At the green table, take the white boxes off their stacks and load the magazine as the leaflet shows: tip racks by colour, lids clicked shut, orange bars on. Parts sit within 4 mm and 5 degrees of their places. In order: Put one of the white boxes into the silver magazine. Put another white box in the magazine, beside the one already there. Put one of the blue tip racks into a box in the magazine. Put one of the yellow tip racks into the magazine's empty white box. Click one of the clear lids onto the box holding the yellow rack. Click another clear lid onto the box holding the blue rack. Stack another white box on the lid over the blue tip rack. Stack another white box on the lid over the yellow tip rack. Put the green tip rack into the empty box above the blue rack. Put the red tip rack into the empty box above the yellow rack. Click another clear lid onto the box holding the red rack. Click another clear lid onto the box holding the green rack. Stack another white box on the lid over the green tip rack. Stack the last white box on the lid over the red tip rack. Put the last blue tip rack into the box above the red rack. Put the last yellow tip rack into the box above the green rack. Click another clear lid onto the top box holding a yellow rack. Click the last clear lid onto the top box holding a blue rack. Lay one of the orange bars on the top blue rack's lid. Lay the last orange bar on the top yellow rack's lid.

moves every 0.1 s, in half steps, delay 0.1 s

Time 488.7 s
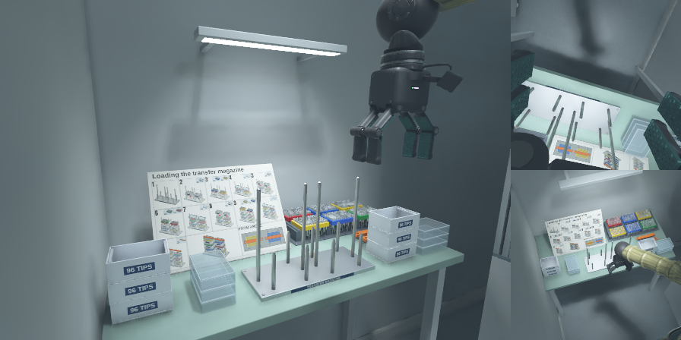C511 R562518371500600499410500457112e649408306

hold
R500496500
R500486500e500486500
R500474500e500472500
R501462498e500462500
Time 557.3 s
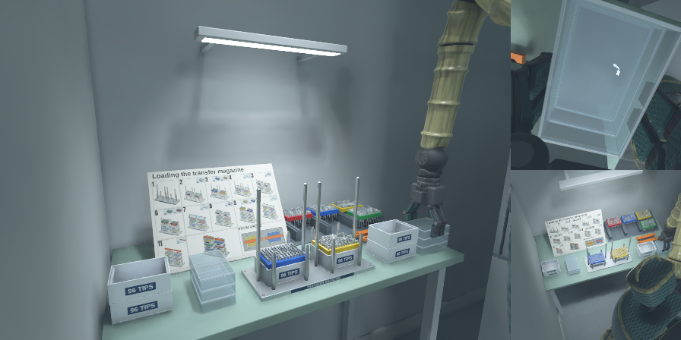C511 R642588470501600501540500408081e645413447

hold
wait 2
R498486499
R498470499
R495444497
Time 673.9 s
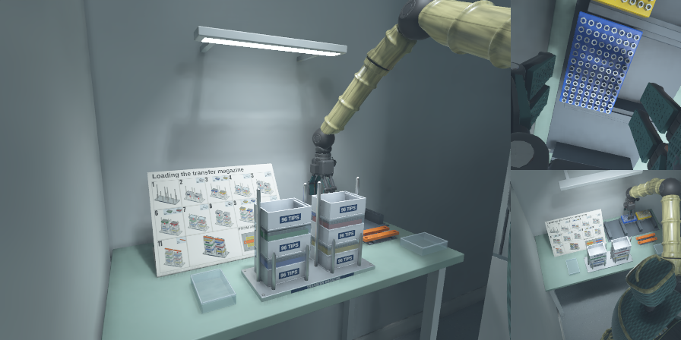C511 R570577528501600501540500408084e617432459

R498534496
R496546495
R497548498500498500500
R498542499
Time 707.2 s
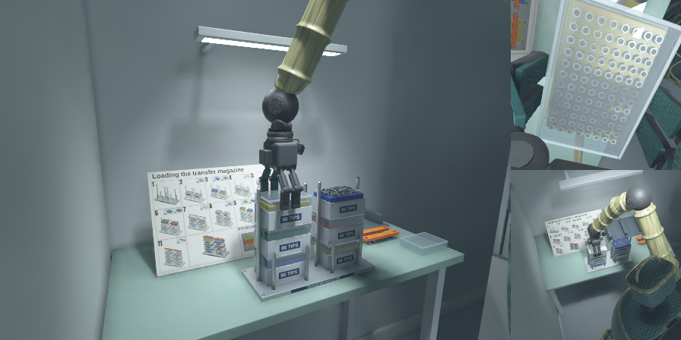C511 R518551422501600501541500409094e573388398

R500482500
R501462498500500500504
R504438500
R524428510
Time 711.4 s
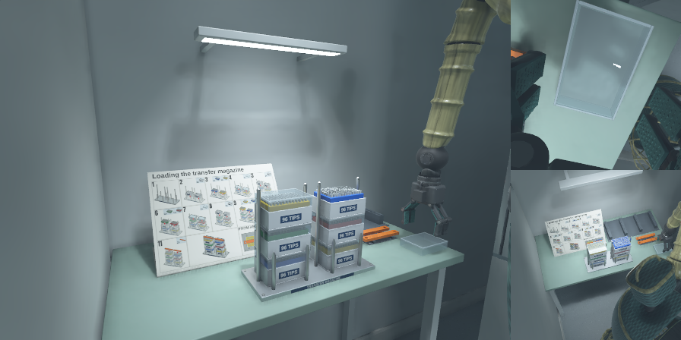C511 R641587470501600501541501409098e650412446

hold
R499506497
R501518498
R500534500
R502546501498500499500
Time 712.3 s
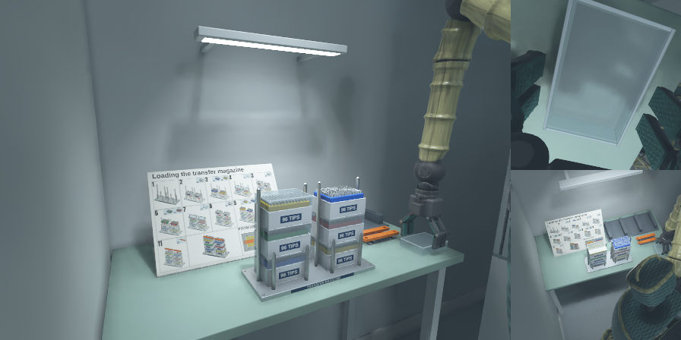C511 R642599470501600500541499409098e645423454

R500508500
R500502500
hold
R499498497500500500471
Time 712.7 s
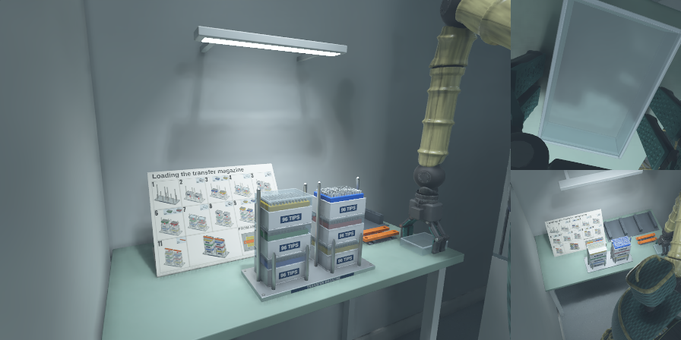C511 R642602470501600500541500409098e644425455

hold
hold
hold
hold
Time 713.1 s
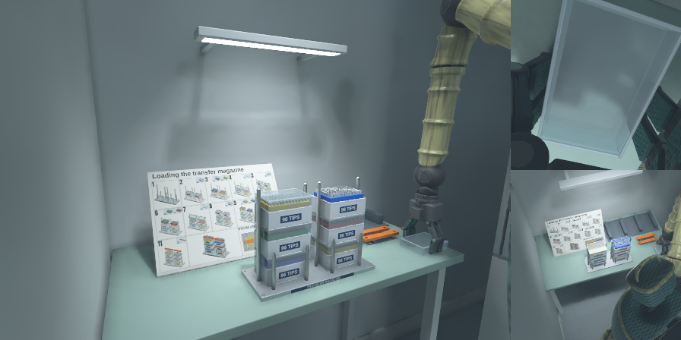C511 R642602470501600500541500409081e644425455

hold
R500486500
R500470500
R497446498
R493424496
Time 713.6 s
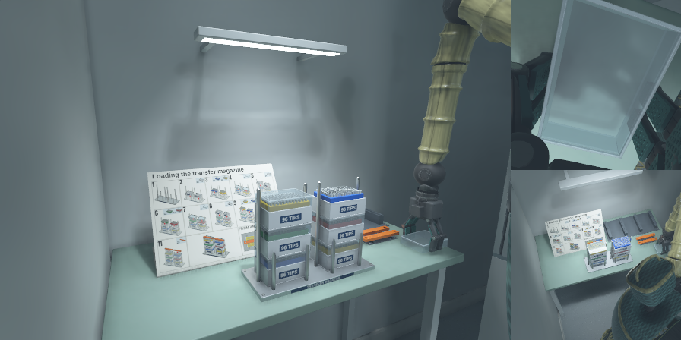C511 R642598470501600500541500409081e647419451

R486404492
R477394491
R468394488
R458398484
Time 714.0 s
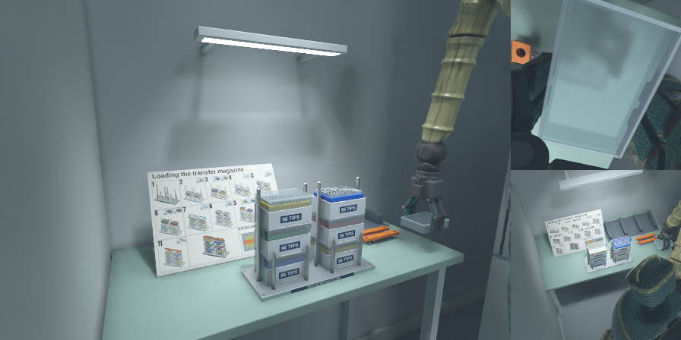C511 R638577469501600501541500409081e653402436

R450404482500500500500
R441408479
R431414475
R425422474
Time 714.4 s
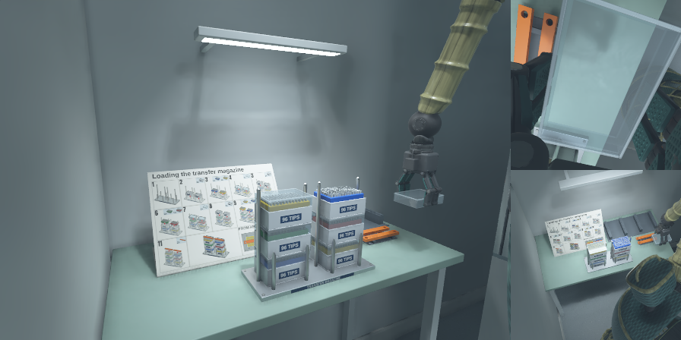C511 R627557465501600501540501409081e652388421

R419428472
R415434470
R412440468
R406446467
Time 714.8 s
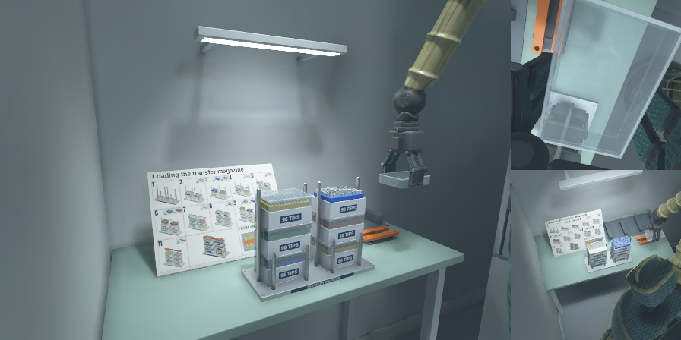C511 R610542458501600501540500409081e645379409

R401452467
R399458466
R399464463
R399470463
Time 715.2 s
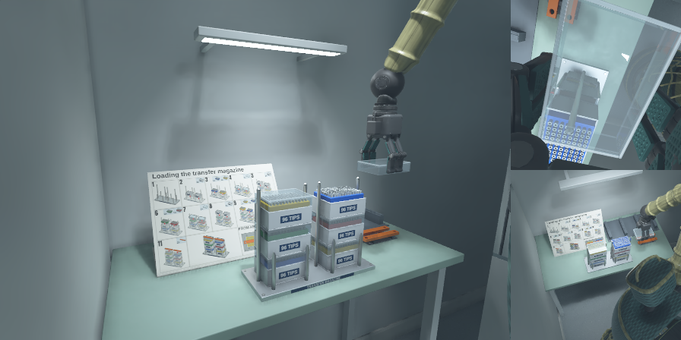C511 R589532451502600501540500409081e635374402

R396478464
R395488465
R404504466
R420518471
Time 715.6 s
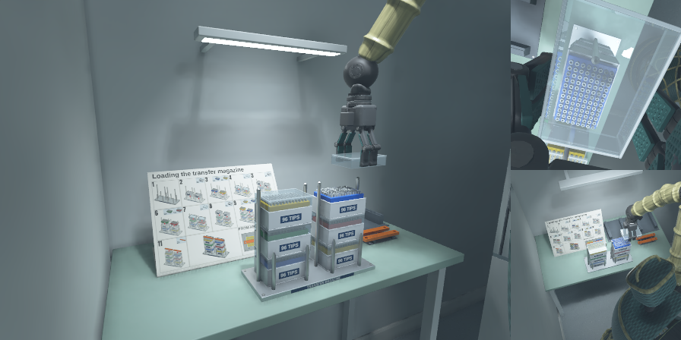C511 R568528443502600501541500409081e621373399

R452526483
R481526493
R497518498
hold
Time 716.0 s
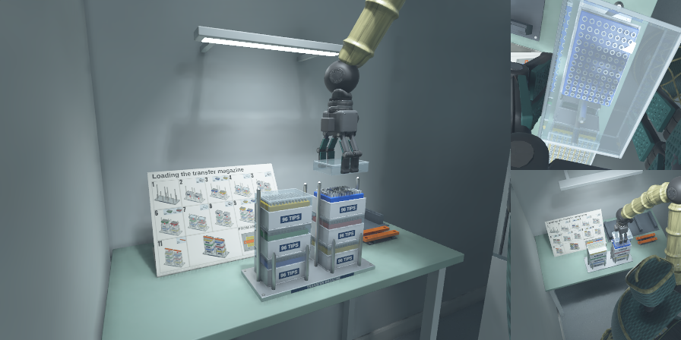C511 R559533440501600500541500409081e614375402

hold
hold
hold
R499510502
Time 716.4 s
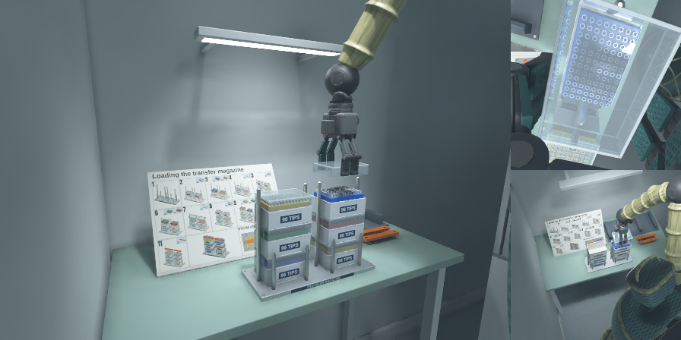C511 R559533440501600500541500409081e614375402

R499522502
R499532502
R500540500
R501546498
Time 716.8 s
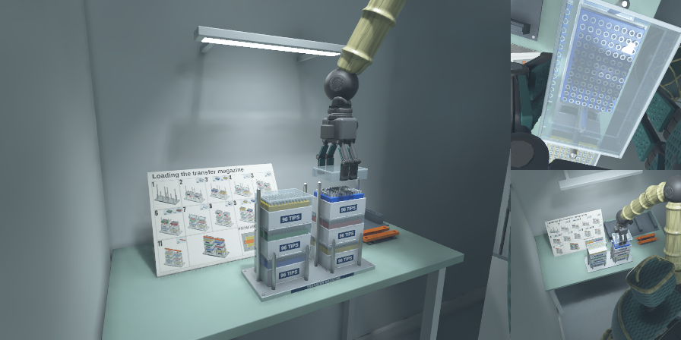C511 R559538441501600500541500409081e609378406

R501548498
R500540500
R500530500
R501524498
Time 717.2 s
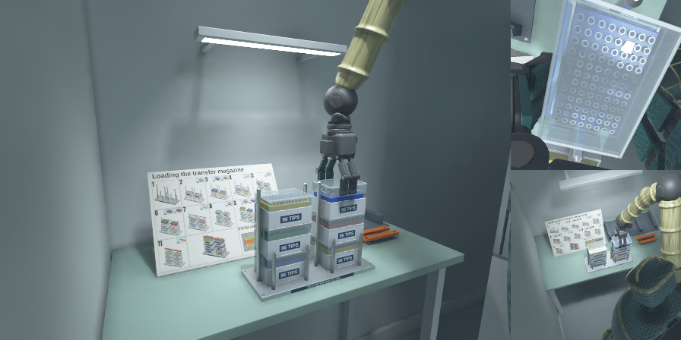C511 R559548441501600500541500409081e602383410

R500518500
R498512499
hold
R500510500
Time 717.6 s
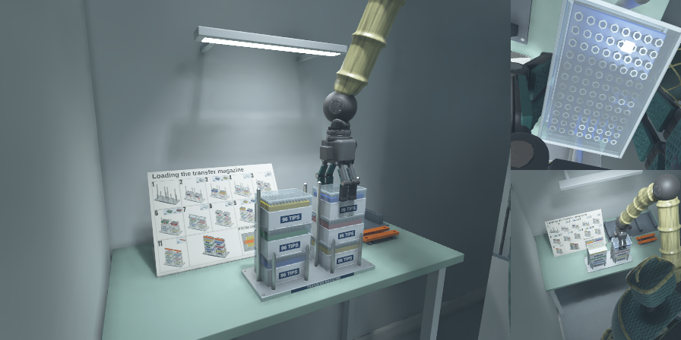C511 R559550441501600500541499409081e601384412

hold
hold
R500504500
R500500500
R500494500
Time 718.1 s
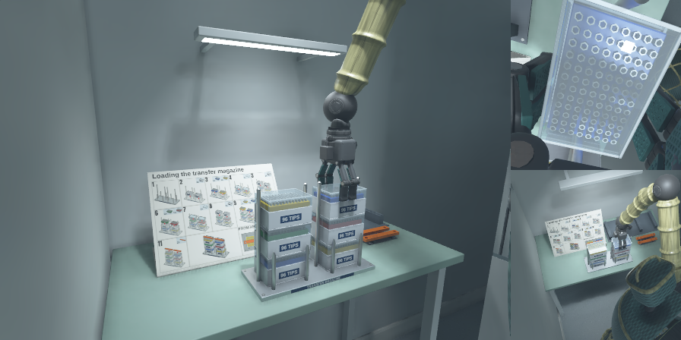C511 R559550441501600500541499409081e601384411

R500490500
hold
R498494499
hold
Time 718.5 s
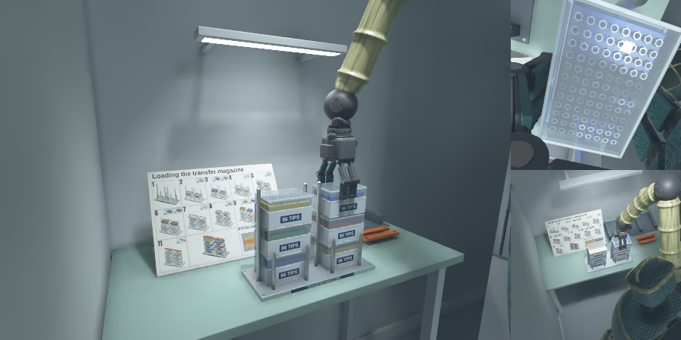C511 R559549441501600500541500409081e602383410

hold
hold
R501502498
R501506498
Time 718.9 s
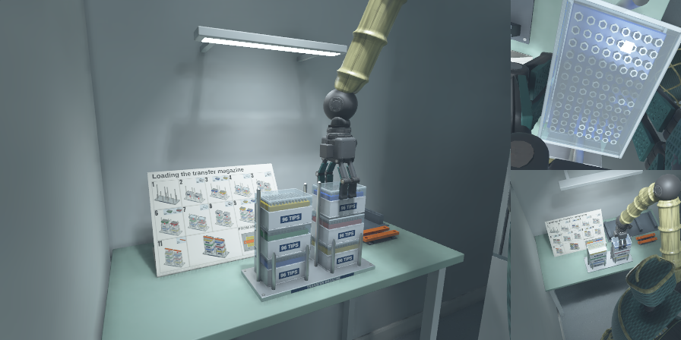C511 R559549441501600500541500409081e602383410

R500508500
R498506499
hold
hold
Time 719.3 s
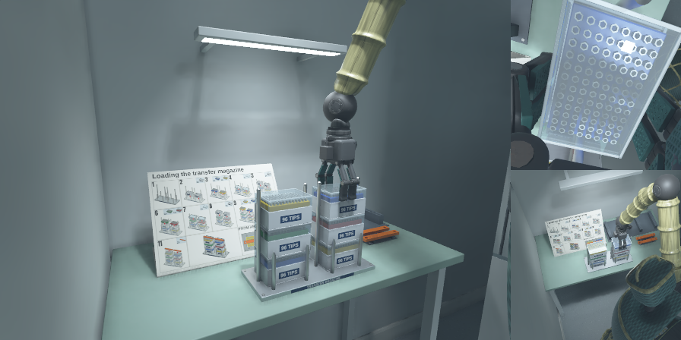C511 R559550441501600500541500409081e601384411

R500502500502500501514
R500502500500502500513
hold
hold
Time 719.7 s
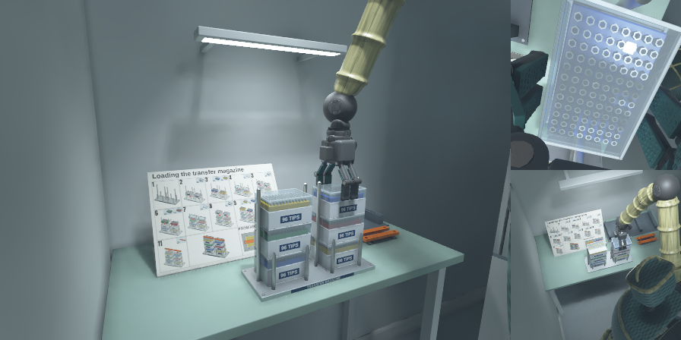C511 R559550441501600500540500408094e601384411

R501498498
R501488498
R498472499
R498448499
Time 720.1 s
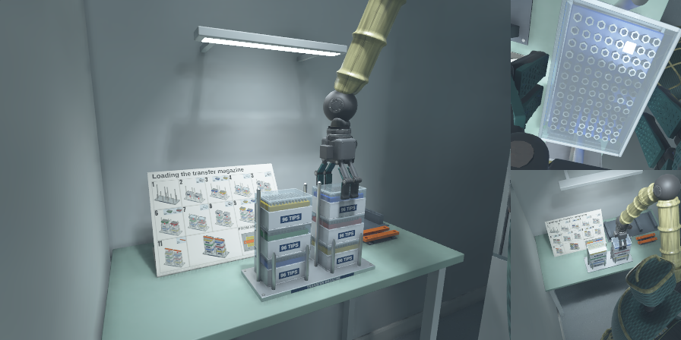C511 R559548441501600500540500408094e603382410

R503426502
R525418517e575464461
R549428534e585472471
R570460551e583488498
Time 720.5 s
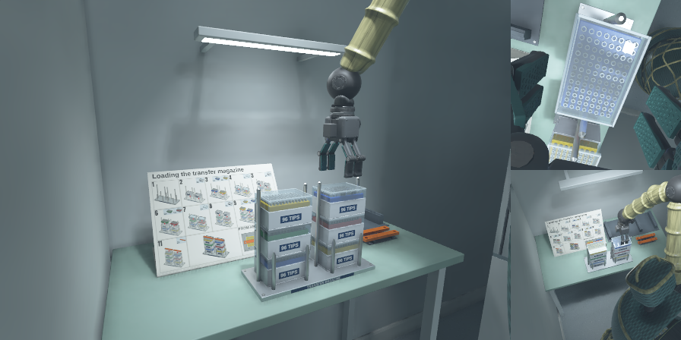C511 R564531444501600500540500408094e618375402

R582492561500500500460e572504520
R587516566501500498460e559514533
R585526565501500498460e549522539
R584536562501500498460
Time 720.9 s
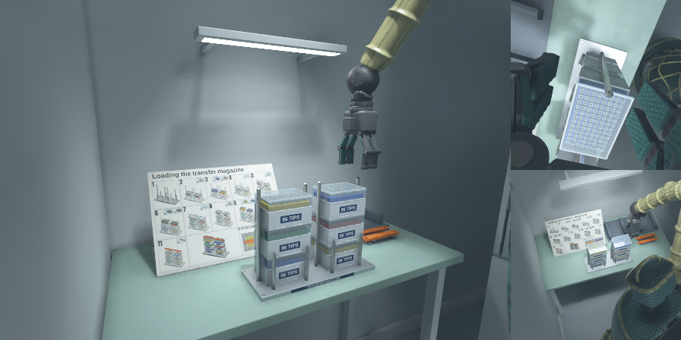C511 R582533458500600500540500408055e633378409

R583544559501500498473
R579552559
R575558558
R573566553
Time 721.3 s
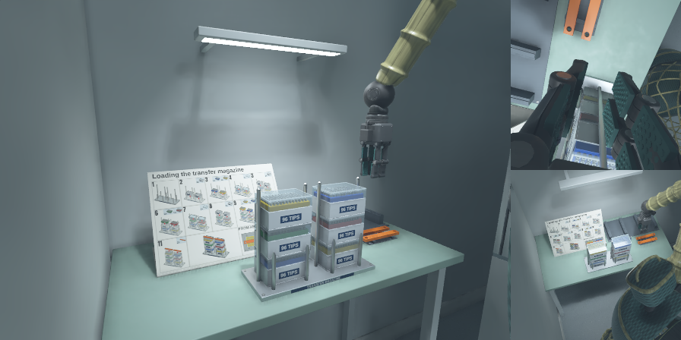C511 R600543471500600500540500408028e642385420

R570570551
R566576546
R560584543
R552592538
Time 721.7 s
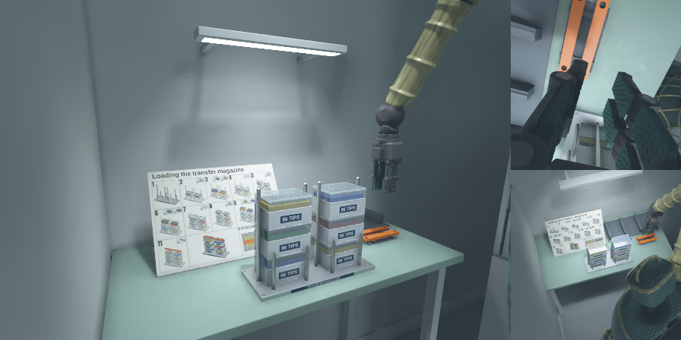C511 R614559481500600500540500408028e647397433

R544596531
R532592521
R519582511
R509560505
